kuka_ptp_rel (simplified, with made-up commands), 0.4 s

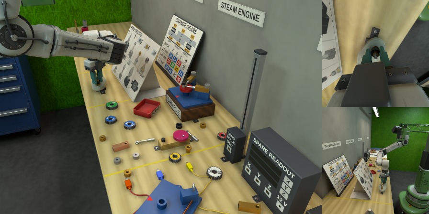R joints -24 66 -87 67 -113 84 -28, 589 495 56, 0 0 -100, -87 -49 0, 27. Torso joints 528. Base. Camera 477 -788 683, 29 79 -54, 94 -34 0

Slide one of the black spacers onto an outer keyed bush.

PTP_REL {A1 -0.34, A2 -0.31, A3 -0.25, A4 -0.75, A5 -0.10, A6 -0.52, A7 -0.78}
GRIP(36.7)
